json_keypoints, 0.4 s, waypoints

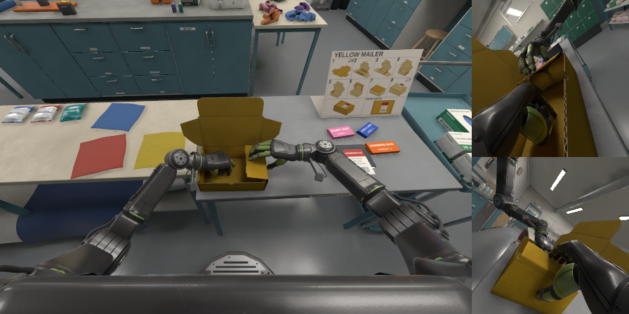R 466 -92 878, 4 70 -71, 6 71 70, 74, tips 15 3 126, 21 90 126, 4 93 125, -12 90 122, -27 91 108. L 458 27 815, 11 -32 -94, -28 90 -34, 0, tips 21 -44 80, 18 -44 123, 6 -43 74, -10 -40 66, -22 -38 60. Base. Head 0 54. Camera 95 -2 1430, 59 0 -81, 0 -100 0
{"right": {"points": [461.2, -175.4, 963.8, 463.1, -125.1, 845.2, 468.3, -58.1, 911.0], "thumb": [14.6, 2.7, 125.8], "index": [20.8, 90.4, 126.1], "middle": [4.0, 93.2, 125.0], "ring": [-12.1, 89.5, 121.8], "little": [-27.0, 91.2, 108.3]}, "left": {"points": [445.3, 65.2, 927.9, 455.3, 35.8, 811.5, 461.0, 17.9, 818.2], "thumb": [21.1, -43.9, 80.2], "index": [17.9, -44.0, 122.8], "middle": [5.9, -43.5, 74.3], "ring": [-9.7, -40.0, 66.3], "little": [-22.2, -38.4, 59.5]}, "base": [0.0, 0.0, 0.000], "head": [-0.001, 0.944]}

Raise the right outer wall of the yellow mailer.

{"right": {"points": [461.7, -175.4, 960.5, 463.7, -124.2, 842.7, 468.8, -58.9, 906.9], "thumb": [14.8, 4.2, 126.0], "index": [20.8, 90.5, 126.3], "middle": [4.0, 92.6, 125.1], "ring": [-12.1, 89.3, 121.8], "little": [-27.1, 91.5, 109.0]}, "left": {"points": [443.5, 66.6, 918.9, 452.2, 39.0, 802.0, 457.9, 20.9, 808.4], "thumb": [21.7, -44.7, 80.5], "index": [19.9, -34.3, 117.9], "middle": [5.9, -43.4, 74.6], "ring": [-10.0, -39.9, 66.2], "little": [-22.0, -38.0, 60.0]}, "base": [0.0, 0.1, 0.000]}
